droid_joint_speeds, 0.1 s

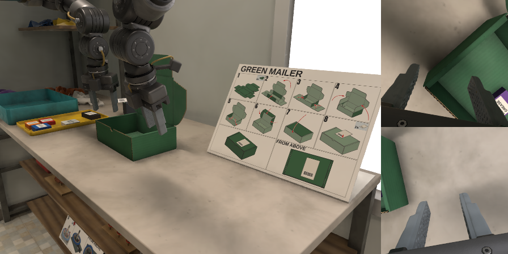R joints 95 43 -114 134 -64 -31 -1, 447 -240 140, 35 12 -93, -5 -99 -14, 40. L joints 96 12 -116 104 -70 -9 33, 504 130 114, 15 10 -98, 53 -85 0, 65. Torso joints 805. Base. Camera 22 -817 354, 65 70 -29, 73 -69 0

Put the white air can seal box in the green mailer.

[-0.05, 0.00, -0.01, -0.01, 0.02, -0.06, -0.02, 0.64, -0.07, 0.40, -0.06, 0.19, -0.04, -0.14, 0.47, 0.38, 0.021, 0.000, 0.000, 0.00]
